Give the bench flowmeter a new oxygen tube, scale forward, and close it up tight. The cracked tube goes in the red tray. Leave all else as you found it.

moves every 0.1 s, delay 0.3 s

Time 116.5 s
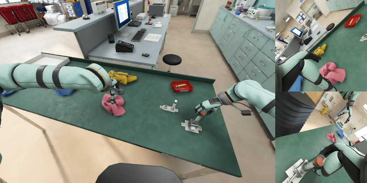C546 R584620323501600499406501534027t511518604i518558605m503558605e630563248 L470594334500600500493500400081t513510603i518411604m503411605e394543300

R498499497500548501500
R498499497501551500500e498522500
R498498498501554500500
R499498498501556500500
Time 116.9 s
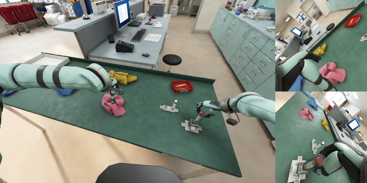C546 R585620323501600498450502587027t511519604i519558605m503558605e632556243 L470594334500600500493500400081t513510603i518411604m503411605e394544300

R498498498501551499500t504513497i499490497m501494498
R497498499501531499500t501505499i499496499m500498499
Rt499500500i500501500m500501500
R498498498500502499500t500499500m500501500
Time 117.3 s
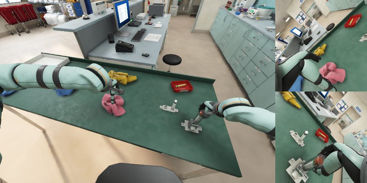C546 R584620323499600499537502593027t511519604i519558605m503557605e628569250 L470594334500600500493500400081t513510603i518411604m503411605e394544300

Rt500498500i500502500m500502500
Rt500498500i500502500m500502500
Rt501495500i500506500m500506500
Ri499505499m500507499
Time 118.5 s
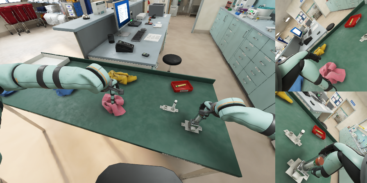C546 R584621323500600498511502599041t512513604i518566605m504566605e632563244 L470594334500600500493500400081t513510603i518411604m503411605e394544300

R500497501501451501500
R500497500500448501500
R499497500500445501500
R498498499500445501500
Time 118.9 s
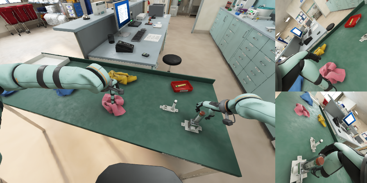C546 R585621323501600499438502578041t513513604i518566605m504566605e632558245 L470594335500600500493500400081t513510603i518411604m503411605e394544300

R498498499500445501500
R499498499500445500500t500501500i500499500
R499498499500445499500t500505500i500495500m500496500
R499499499500446499500
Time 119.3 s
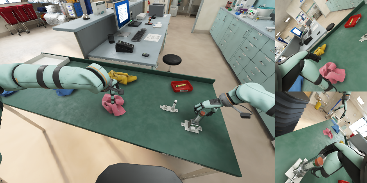C546 R584620323500600500402500518041t513513604i518566605m504566605e628565253 L470594334500600500493500400081t513510603i518411604m503411605e394544300

R499498499500462499500i500495500m500496500
R499498499500484498500t500504500i500495500m500496500
Rt500501500i500495500m500496500
R500499498500501499500t500499500i499500500m500496500
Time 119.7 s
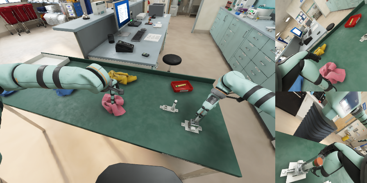C546 R584620323499600500425499434034t513516604i518561605m504563605e619568272 L470594334500600500493500400081t513510603i518411604m503411605e394543300

R500499498500517500500i500501500m500496501
R500499499500539500500m500496501
R501499499500551500500m500495500
R501499498500555500500t500503500i500497500m500499500
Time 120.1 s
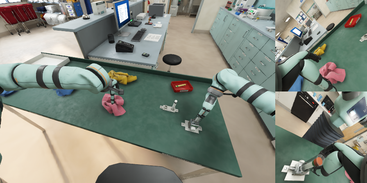C546 R584620323500600500427500432031t513516604i517560606m504558605e619568271 L470594334500600500493500400081t513510603i518411604m503411605e394543300

R500498498500555500500t501510498i500493498m500497498
R500498499501555500500t502517496i500489497m500494497
R500499500501555499500t503520495i499488496m500492496
R501499500501555499500t503518496m500491497
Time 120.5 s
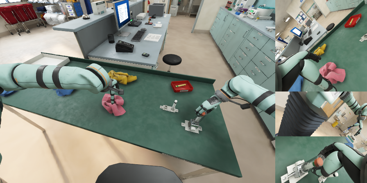C546 R584620323500600499400500491031t512515604i518560606m504557606e626568259 L470594334500600500493500400081t513510603i518411604m503411605e394543300

R500498499501553500500
R499498498501549501500t501517496
R499499498501548501500i500488497e500510496
R499498498501552500500
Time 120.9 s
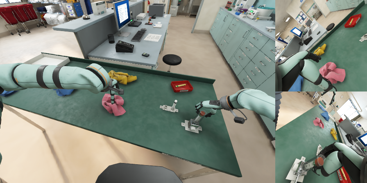C546 R585621323502600499427502568027t513518604i518558605m503557605e632559245 L470594334500600500493500400081t513510603i518411604m503411605e394544300

R500498498501556500500
R500498498501556499500
R499497499501544499500t501509498i500493498m500495498
R499497499501522499500t500501500i500499500m500499500
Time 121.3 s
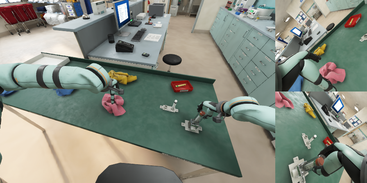C546 R584620323499600498505502600027t512519604i518558605m503558606e631564245 L470594334500600500493500400081t513510603i518411604m503411605e394543300

Rt500499500i500501500m500501500
Rt500499500i500502500m500502500
R499498498500489500500t500498500i500502500m500502500
R499499498500468500500t500497500i500502500m500502500
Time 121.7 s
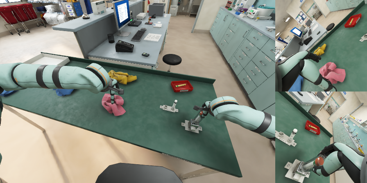C547 R584620323499600500553501585029t512517604i518559605m503559606e628571252 L470594334500600500493500400081t513510603i518411604m503411605e394543300

R499499498500452500500t500496500i499505500m500506499
R500498499500446500500t501497500i499505500
R500498499500446501500i499503500
R500498500500449501500m500501500
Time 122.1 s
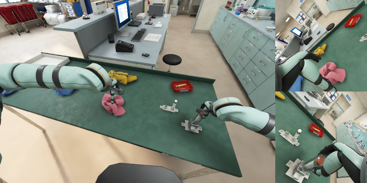C546 R584620323500600499523501597035t512515604i518563605m503562606e631564245 L470594334500600500493500400081t513510603i518411604m503411605e394543300

R501498501501451501500i500499500
R500498501501450501500
R499497500500447501500
R498497499500445501500
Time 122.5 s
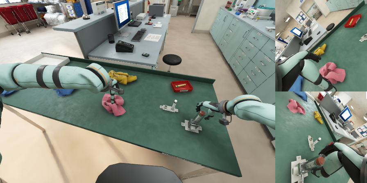C546 R584621323501600498447502584041t512513604i517566605m503566605e632557244 L470594335500600500493500400081t513510603i518411604m503411605e394544300

R498498499500445501500
R499498499500445500500
R499498499500445499500t500503500i500497500m500496500
R499498499500445499500t500505500i500495500m500495500
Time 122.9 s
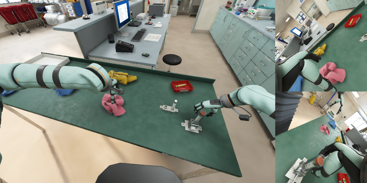C546 R584620323500600500402500520040t513513604i517565605m503566605e628566255 L470594334500600500493500400081t513510603i518411604m503411605e394543300

R499498499500451499500i500495500m500495500
R499498499500471499500t500504500i500495500m500495500
Rt500499500i500495500m500495500
Ri500499500m500495500
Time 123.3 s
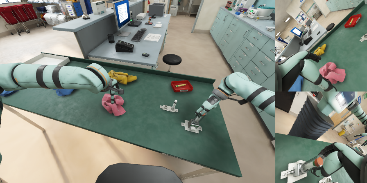C546 R584620323499600500419499441034t513516604i517562605m503562605e619568271 L470594334500600500493500400081t513510603i518411604m503411605e394543300

Rm500495500
R500499499500500499500m500495500
R500499500t500505499i500496499m500499499
R501500500t500510499i500493499m501498499
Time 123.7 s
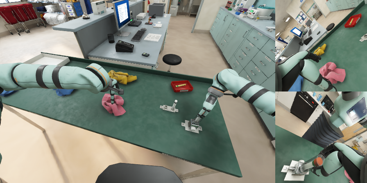C546 R584620323499600500430500429031t513515604i517560606m503557605e618568273 L470594334500600500493500400081t513510603i518411604m503411605e394543300

Rt501513498i500490498m501496498
Rt501513498i500489498m501494498
Rt501514497i500488497
Rt501516496i499487496m500493497
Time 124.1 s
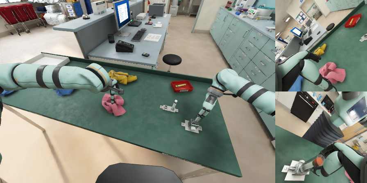C546 R585620323500600500430500429028t513518604i518559606m503557605e618568273 L470594334500600500493500400081t513510603i518411604m503411605e394543300

Rt501517495i499486496
R500500499500514500500i499487496
R500500499500537500500t502517496
R501499498500551500500
R501499498500554500500
R501499499500555500500
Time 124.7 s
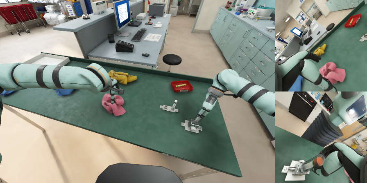C546 R584620323500600500419500442027t512518604i518558605m503556605e622569268 L470594334500600500493500400081t513510603i518411604m503411605e394543300

R501499499501555500500
R501500498501555500500
R501500498500555500500
R501500498500553500500
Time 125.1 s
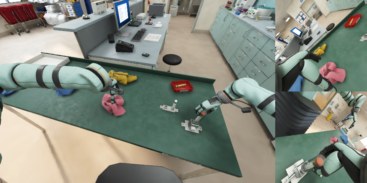C546 R584620323501600499402501520027t511518604i517558605m503556605e630565251 L470594334500600500493500400081t513510603i518411604m503411605e394543300

R500500497501550500500
R499500497501549500500e500512494
R499500497501551500500t505516496
R500499498501554500500
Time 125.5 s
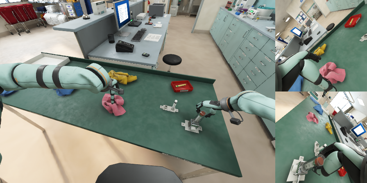C546 R585620323501600498447502585027t512519604i518559605m503557605e633556243 L470594334500600500493500400081t513510603i518411604m503411605e394543300

R499499498501556500500
R498499498501547499500
R498498499501524499500
R498498499501507499500
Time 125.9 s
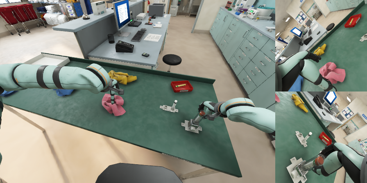C546 R585621323499600499524501597027t513519604i518559605m503557605e629568248 L470594334500600500493500400081t513510603i518411604m503411605e394544300

Rt503517496m500494499
R498498498500500500500
Rt502510498i500492498m500497499
R498499499t500502500i500498500m500499499
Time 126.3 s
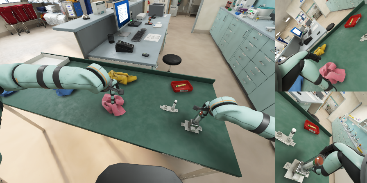C546 R585621323500600500554500584027t513518604i517559605m503556605e627572252 L470594334500600500493500400081t513510603i518411604m503411605e394544300

Rt500499500i500501500m500501499
Rt500499500i500501500m500501500
R499499498500492500500t501498500i500502500m500502500
R499499499500474500500t501497500i500502500m500502500
R499499499500460500500t500495500i500505500m501507500
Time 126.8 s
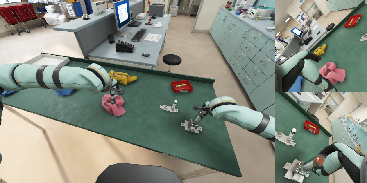C546 R585621323500600500553500585030t513517604i518561605m503558605e627572252 L470594334500600500493500400081t513510603i518411604m503411605e394544300

R499498498500455501500t500497500i500504500m501508500
R500498498500454501500t499506500i500495500m501496500
R500498499500454500500t500506500i500495500m500495500
R500498501501461501500t500506500i500495500m500495500
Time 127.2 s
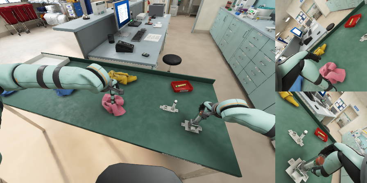C546 R584621323500600499512501599037t513514604i518564605m503563605e630567246 L470594334500600500493500400081t513510603i518411604m503411605e394544300

R500497501501480501500t500505500i500500499m500501500
Rt500502500i500497500m500499500
R499498499500499500500t499510498i500493499m500497499
R499499499500507500500t500516495i500488497m500494498
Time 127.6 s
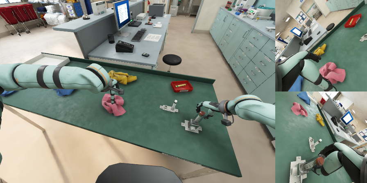C546 R584621323500600500453500588030t514518605i518561606m504560605e632557242 L470594334500600500493500400081t513510603i518411604m503411605e394544300

R499499498499525500500t500519495i500487497m500494498
R499499499499540500500t501519494i499487496m500493498
R500498499500546499500t502518495
R500498499501547499500i499487497
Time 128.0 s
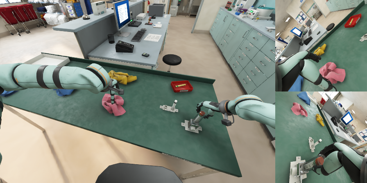C546 R584621323500600499468501595027t512520604i518560605m503559605e632558242 L470594335500600500493500400081t513510603i518411604m503411605e394544300

R500498499501546499500t503518495
R500497499501539499500
R500498499501521499500
R501498499t509519495
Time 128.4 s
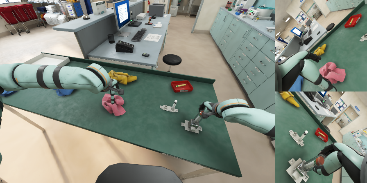C546 R585621323499600499537501593026t509520604i519559605m503559605e630568249 L470594334500600500493500400081t513510603i518411604m503411605e394544300

hold
R501498498500501500500t511519495
hold
Rt512519495i497488497
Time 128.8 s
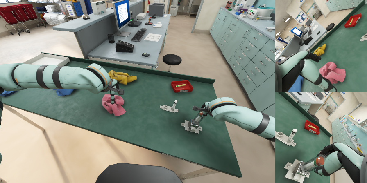C546 R584621323500600500553500585026t507520604i519558605m504560605e628571252 L470594334500600500493500400081t513510603i518411604m503411605e394544300

Rt507512498i498493499m500495499
Rt501502500i500499500m500499500
R501498499499500500500t499499500i501500500m500501500
Rt499499500i501501500m500502500
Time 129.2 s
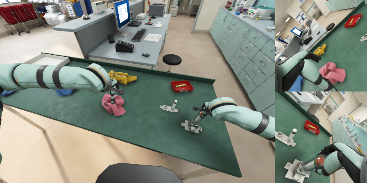C546 R584621323500600500553500585027t509520604i519559606m504560605e628571252 L470594334500600500493500400081t513510603i518411604m503411605e394544300

R500498498500492500500t500498500i500502500m500503500
R499499498500470501500t500498500i500503500m500503500
R499499499500453501500t501494500i499506500m500505500
R500499498500446500500t503495500i498505499m500503500
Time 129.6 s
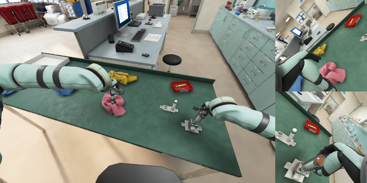C546 R585621323500600500548500588031t508518604i520561606m504562605e628570251 L470594334500600500493500400081t513510603i518411604m503411605e394544300

R500498499501453500500t505507500i498493499m500495500
R500497501501476501500t504507500i499494500m500495500
R499497501501494501500m500495500
R499498499t501500500i500501500m500494500
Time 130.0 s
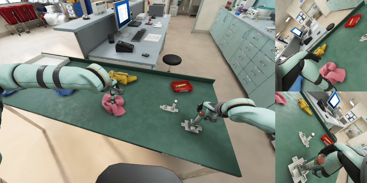C546 R584621323501600499478501598038t510514604i518564605m504564606e632559243 L470594335500600500493500400081t513510603i518411604m503411605e394544300

hold
Rt501503499i500496499m500499499
Rt501513497i499489498m500497498
Rt502517496i499487497m500495497
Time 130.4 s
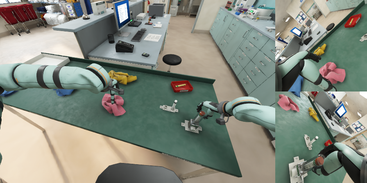C546 R585621323500600500473500596030t512518605i518562606m504559606e632558242 L470594334500600500493500400081t513510603i518411604m503411605e394544300

R499498499500504500500m500494498
R499498499500514500500t502519495i499486497m500493498
R499498499500523500500t502521494i499485496
R499498499500526500500t504522493i499485496m500492498
R500498499500526499500t507525492i499484495m500491497
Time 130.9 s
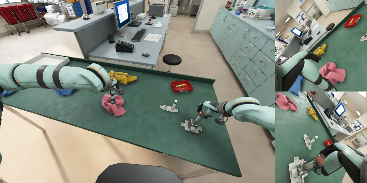C546 R584621323500600500483500598027t511520604i518559605m503558605e632560242 L470594334500600500493500400081t513510603i518411604m503411605e394544300

R501498499500526499500t510528490i499482494m500490496
R501498499500527500500t512528490m500489496
R501498498500527500500t513529490
R501498498500523500500t515528490
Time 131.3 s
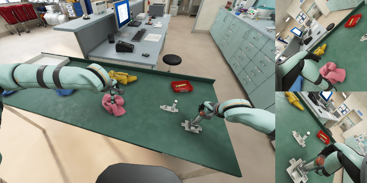C546 R585621323500600500522500598025t505520604i518558605m503559605e631566246 L470594334500600500493500400081t513510603i518411604m503411605e394544300

R500498499500513499500
Rt519528490i497482494
hold
Rt521528489
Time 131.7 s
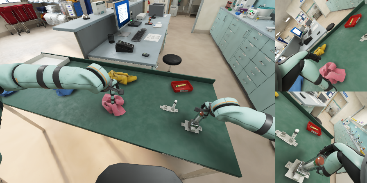C546 R584621323500600500549500587023t502522603i520557605m503558605e628571251 L470594334500600500493500400081t513510603i518411604m503411605e394544300

hold
Rt522528488i496482493
Rt514518496i498489497m500494498
Rt502503500i499498500m500499500
Rt500499500i500501500m500501500
R500498498t500499500i500502500m500502500
Rt501498500i500502500m500502500
Rt501497500i500502500m500502500
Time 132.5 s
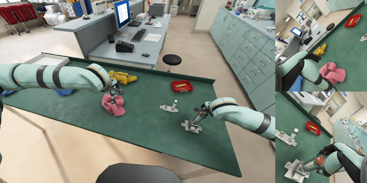C546 R584621323500600500550500587025t501521603i521558605m503559605e628571252 L470594334500600500493500400081t513510603i518411604m503411605e394544300

Rt504491501i499507500m500507500
Rt507490501i499511500m500509500
R500495499t508492501i497509500m501506500
R499485499t507496501i498503500m501503500
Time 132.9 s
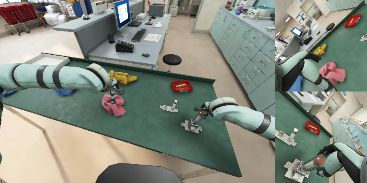C546 R585621323500600500550500586030t502519603i521561606m503561605e628571252 L470594334500600500493500400081t513510603i518411604m503411605e394544300

R498474498i498500500m501502500
R495463494t503493500i499505500m500507500
R490457489m500507500
R485458483
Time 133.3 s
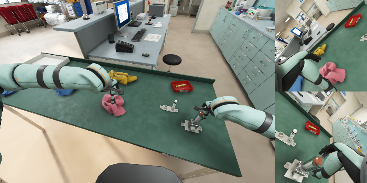C546 R584617323500600500551500586047t510510604i518570606m503568605e628567252 L470594334500600500493500400081t513510603i518411604m503411605e394544300

R484463482
R488473486
R493483491
R496492495
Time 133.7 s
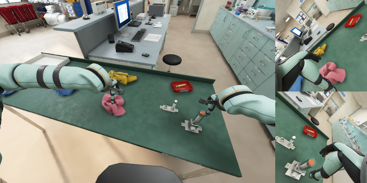C546 R580599318500600500551500586059t512504604i518575606m503575605e629556255 L470594334500600500493500400081t513510603i518411604m503411605e394544300

hold
hold
hold
hold
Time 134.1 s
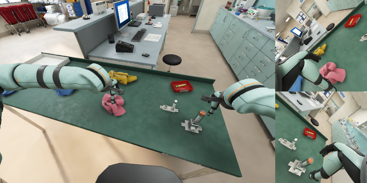C546 R577594315500600500551500586060t512503604i518575606m503575605e629553255 L470594334500600500493500400081t513510603i518411604m503411605e394544300

hold
R499498499
hold
R499498499
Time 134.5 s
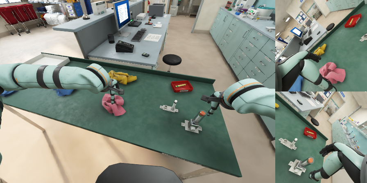C546 R577594315500600500551500586060t512503604i518575606m503575605e629553255 L470594334500600500493500400081t513510603i518411604m503411605e394544300

hold
hold
hold
hold
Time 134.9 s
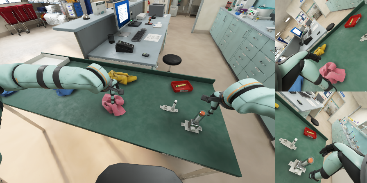C546 R577594315500600500551500586060t512503604i518575606m503575605e629553256 L470594334500600500493500400081t513510603i518411604m503411605e394544300

done
